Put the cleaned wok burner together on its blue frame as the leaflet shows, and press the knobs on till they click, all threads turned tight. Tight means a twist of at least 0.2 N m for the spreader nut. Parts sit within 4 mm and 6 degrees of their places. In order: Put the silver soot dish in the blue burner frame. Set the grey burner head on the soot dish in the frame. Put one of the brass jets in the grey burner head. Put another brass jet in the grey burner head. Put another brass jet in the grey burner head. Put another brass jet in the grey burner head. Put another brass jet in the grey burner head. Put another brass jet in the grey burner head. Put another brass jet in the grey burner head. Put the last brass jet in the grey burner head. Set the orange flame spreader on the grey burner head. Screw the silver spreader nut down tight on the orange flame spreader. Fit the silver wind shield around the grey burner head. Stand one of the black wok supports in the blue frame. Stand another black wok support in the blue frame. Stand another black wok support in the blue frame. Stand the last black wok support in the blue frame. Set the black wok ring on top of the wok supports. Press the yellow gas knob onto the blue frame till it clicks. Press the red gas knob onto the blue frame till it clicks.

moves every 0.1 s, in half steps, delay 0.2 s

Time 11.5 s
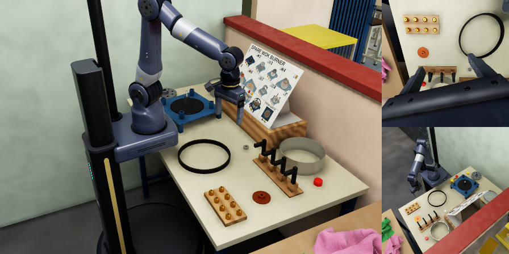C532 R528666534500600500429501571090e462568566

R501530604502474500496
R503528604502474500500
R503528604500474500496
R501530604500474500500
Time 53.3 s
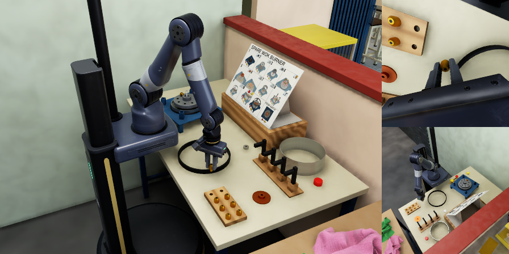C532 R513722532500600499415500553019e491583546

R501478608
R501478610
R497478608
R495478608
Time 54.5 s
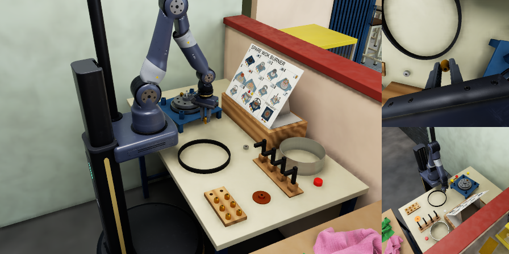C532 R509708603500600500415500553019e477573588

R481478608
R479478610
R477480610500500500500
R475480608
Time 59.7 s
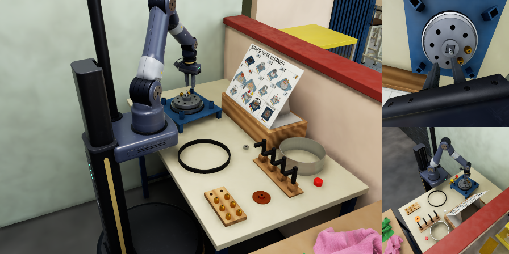C532 R493697662500600501417500556026e466576610

R521514392498506500500
R521516394498506500500
R523516394498506500500
R523516392498506500500
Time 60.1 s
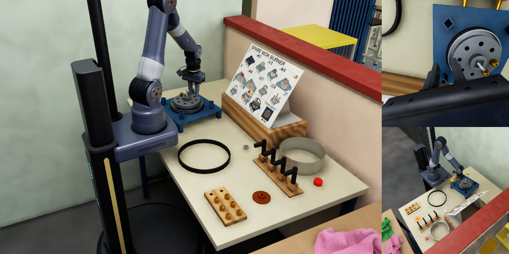C532 R498700639500600501420499559026e468572599

R521516392500506500500
R521516394500504500503
R523518394498504498500
R523518394498506498500
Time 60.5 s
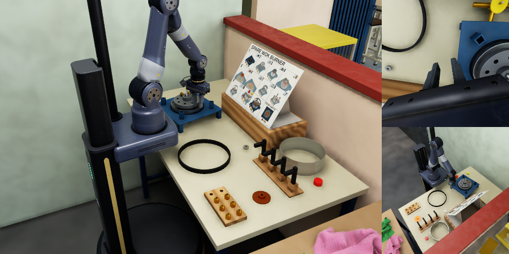C532 R503704613499600501422499563030e471571591

R521516394498506500500
R521516392498506500500
R523516394498506500500
R523518394498506500500
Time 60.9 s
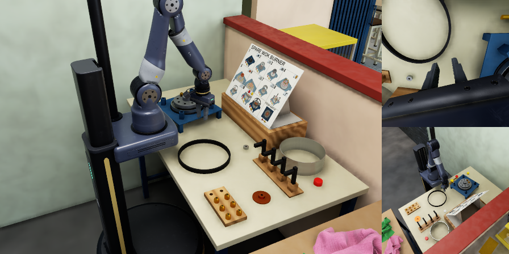C532 R507707593500600501425499566029e476572582

R523518394
R523518392498504500500
R523518392498506500500
R523518394498506500500
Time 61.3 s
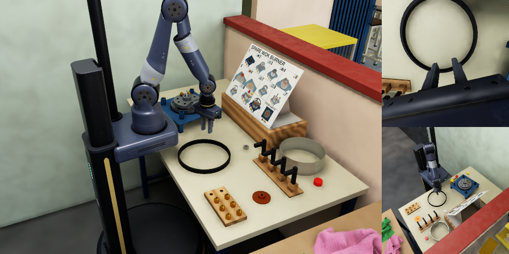C532 R512711568500600501428499569029e483574570

R523518392498506500500
R523518392498506500500
R523518392498506500500
R523516394498506500500
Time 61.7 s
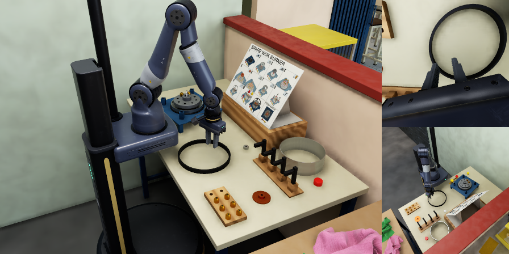C532 R517715545500600501431499573029e488579556

R525518392498506500500
R523518394498506500500
R523520394498506500500
R523520396
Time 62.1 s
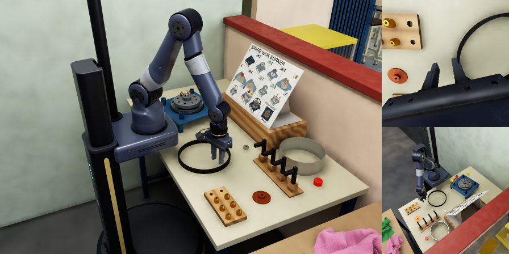C532 R521718525500600501434499575029e492585542

R521522402498504500500
R516522414498506500500
R512522438
R508518462498502498500
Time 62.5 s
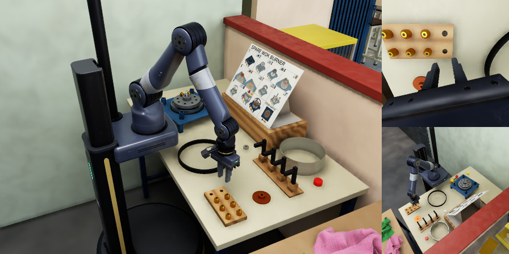C532 R525723503499600501437499578029e494594530

R504510482
hold
R500500502
hold
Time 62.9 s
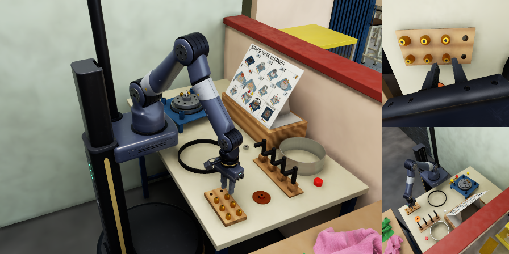C532 R527726495500600500438500579029e495597527

hold
hold
R498500504
hold
hold
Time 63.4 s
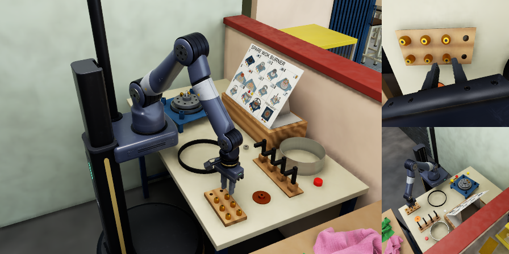C532 R527726495500600500438500579029e495597527

R500498502
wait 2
R500512502
R500526502
R500534502
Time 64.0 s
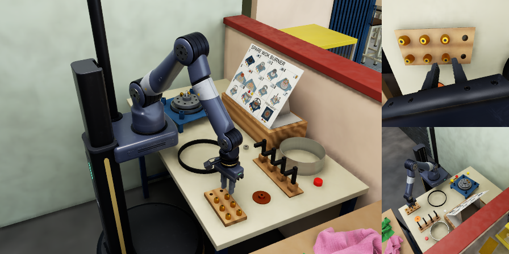C532 R527728496500600500438500579029e495597527

R498534502
R498530502
R500522502
R500512500500500500500
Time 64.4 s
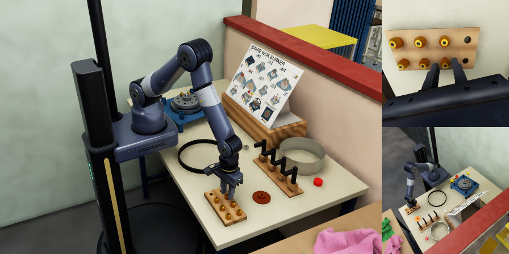C532 R527735496500600500438500579029e498602524

hold
hold
R498498502500500500471
hold
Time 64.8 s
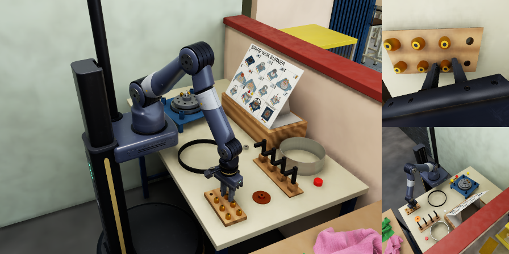C532 R527736496500600500438500579029e499604523

hold
hold
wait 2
R500480502
R500460506
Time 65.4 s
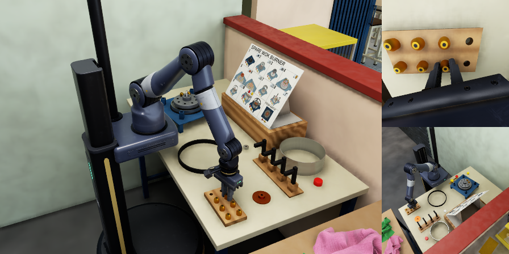C532 R527736496500600500438500579019e499603523

R496452532
R492456562
R488466586
R485474600
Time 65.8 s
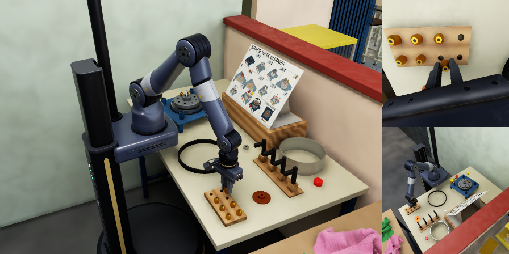C532 R526727503500600500438500579019e496595530

R485478606
R485480608
R485482610
R483482610
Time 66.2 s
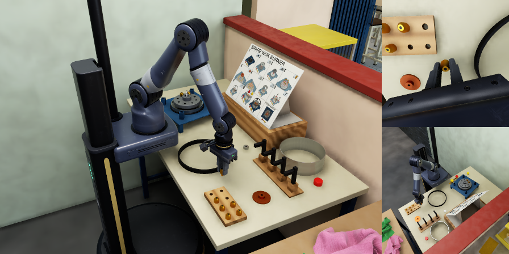C532 R523723525500600499438500579019e495587543

R481482606
R481482608
R479482606
R477482608
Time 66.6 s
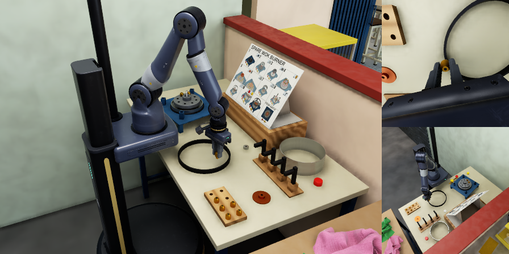C532 R519719549500600499438500579019e493581558

R475482608
R473482606
R471482606
R471482604
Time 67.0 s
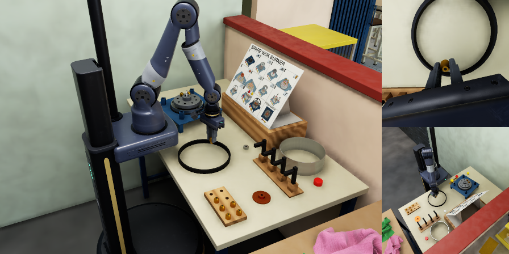C532 R514715572500600499438501579019e488577573

R471482604
R469482604
R467482604
R465482604502500500500
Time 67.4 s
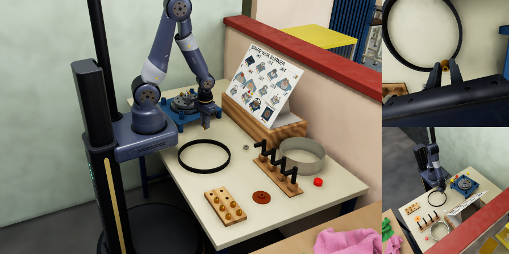C532 R507711595500600500438500579019e480574586

R463482604
R461482602
R461482600
R459482602
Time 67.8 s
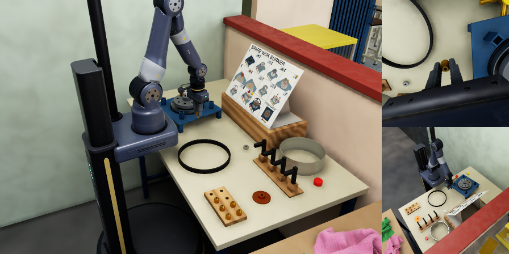C532 R499708617500600500438501579019e472572595

R457482602
R455482602
R453482600
R453484598
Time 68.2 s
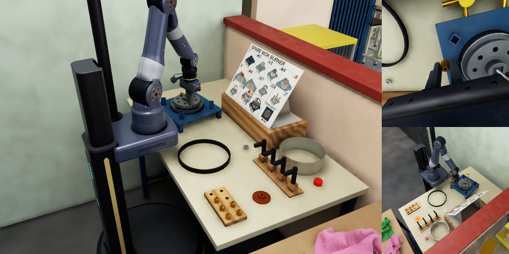C532 R488703641500600500438500579019e465573603

R453490600
R453496600
R458512590
R466528574502500500500
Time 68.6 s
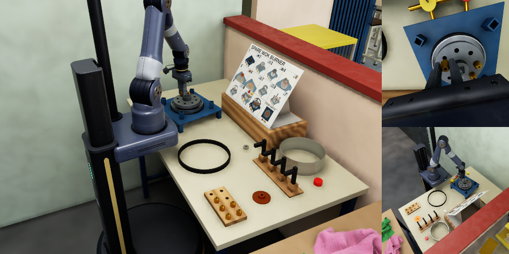C532 R479702660500600500438500579019e461576613

R480536544
R492536518
R500522502
hold
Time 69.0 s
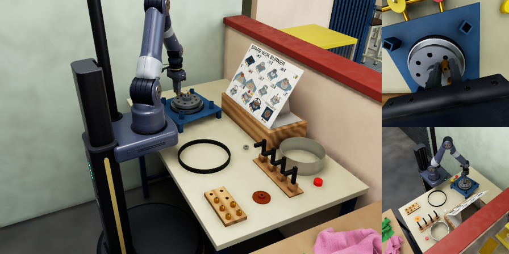C532 R474709671500600500438500579019e460582623

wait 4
R500498496
hold
hold
hold
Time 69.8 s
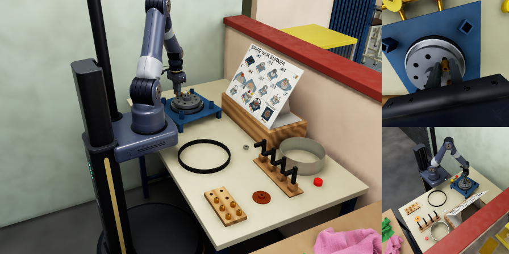C532 R474710671500600501438499579019e461582624

R502504496
R502510496498500500500
R502512496
R500512498
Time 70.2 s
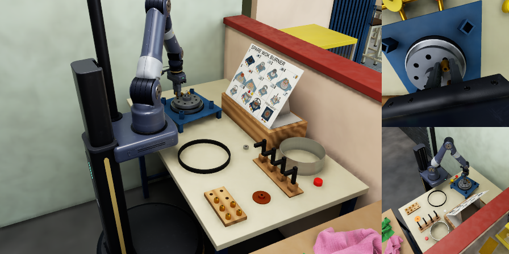C532 R474711670500600500438500579019e461583625

R500512496
R500512498
R500512498
R500510498
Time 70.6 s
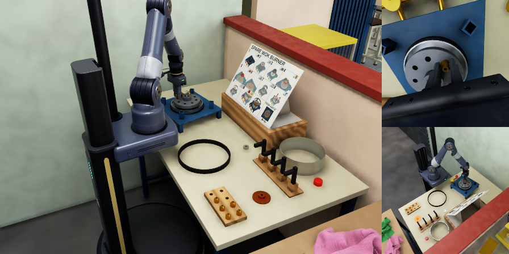C532 R474714670500600500438500579019e462584627

R500506498
hold
hold
R500500498500500500510
